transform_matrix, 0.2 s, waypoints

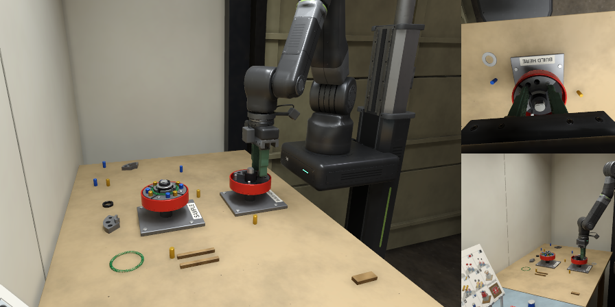R 368 147 93, 0 0 -100, -3 100 0, 34. Base. Camera 691 882 395, -30 -90 -31, -95 31 1
matrix: -1.000 -0.028 0.002 0.368 -0.028 1.000 0.000 0.147 -0.002 -0.001 -1.000 0.093; gripper: 0.034
base: 0.000 0.000 0.000

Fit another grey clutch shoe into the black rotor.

matrix: -1.000 -0.028 0.004 0.374 -0.028 1.000 0.001 0.147 -0.004 0.001 -1.000 0.116
base: 0.000 0.000 0.001
